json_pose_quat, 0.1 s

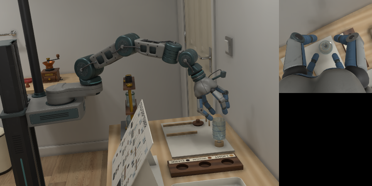R 730 -424 172, 39 -24 -89, -91 -26 -33, 76, tips 0 -48 157, 47 0 158, 0 47 158, -47 0 157. Base. Camera 177 -1686 692, 16 94 -29, 98 -20 -8
{"arm": {"position": [0.730, -0.424, 0.172], "rotation": [0.028, -0.758, 0.608, -0.236], "gripper": 0.076, "thumb": [0.000, -0.048, 0.157], "index": [0.047, 0.000, 0.158], "middle": [0.000, 0.047, 0.158], "ring": [-0.047, 0.000, 0.157]}, "base": [0.000, 0.000, 0.000]}

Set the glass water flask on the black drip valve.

{"arm": {"position": [0.729, -0.424, 0.164], "rotation": [0.025, -0.758, 0.607, -0.238]}}
